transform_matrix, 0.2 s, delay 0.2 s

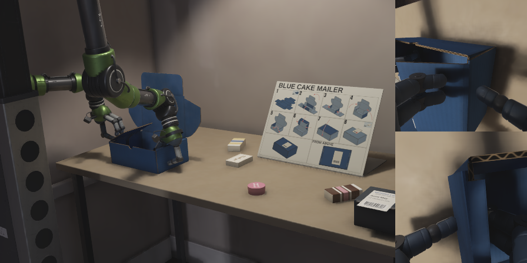R 395 -173 800, -9 22 -97, 7 97 21, 4, tips 0 -11 128, 12 10 129, -12 10 129. L 383 66 875, 7 -61 -79, 11 79 -60, 35, tips 0 26 130, 12 -25 131, -12 -26 131. Base. Camera -941 -1448 1423, 74 62 -26, 62 -78 -7
right matrix: -0.993 0.067 -0.093 0.395 0.045 0.975 0.218 -0.173 0.105 0.212 -0.971 0.800; gripper: 0.004; thumb: 0.000 -0.011 0.128; index: 0.012 0.010 0.129; middle: -0.012 0.010 0.129
left matrix: -0.991 0.115 0.072 0.383 0.048 0.794 -0.606 0.066 -0.127 -0.597 -0.792 0.875; gripper: 0.035; thumb: 0.000 0.026 0.130; index: 0.012 -0.025 0.131; middle: -0.012 -0.026 0.131
base: 0.000 0.000 0.000

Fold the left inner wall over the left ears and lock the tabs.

right matrix: -0.993 0.067 -0.093 0.395 0.045 0.974 0.221 -0.171 0.106 0.215 -0.971 0.798; gripper: 0.000; thumb: 0.000 -0.001 0.122; index: 0.012 0.001 0.124; middle: -0.012 0.001 0.124
left matrix: -0.997 0.059 0.040 0.383 0.032 0.871 -0.491 0.059 -0.064 -0.488 -0.870 0.863; gripper: 0.038; thumb: 0.000 0.027 0.130; index: 0.012 -0.031 0.134; middle: -0.012 -0.026 0.130
